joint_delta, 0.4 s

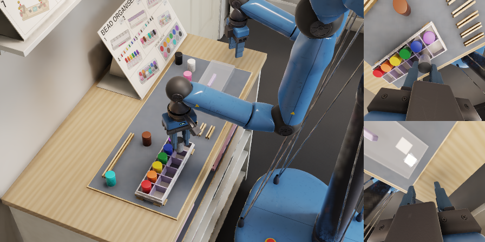R joints 0 -4 112 0 -108 -45, 404 -215 81, 0 0 -100, 70 -71 0, 46. L joints 17 -1 114 0 -113 -62, 404 313 108, 0 0 -100, -71 -71 0, 29. Torso joints 763. Base. Camera -40 1305 1344, 28 -63 -72, -92 -40 -1

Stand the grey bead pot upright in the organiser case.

L500490459500551500471 B500500500
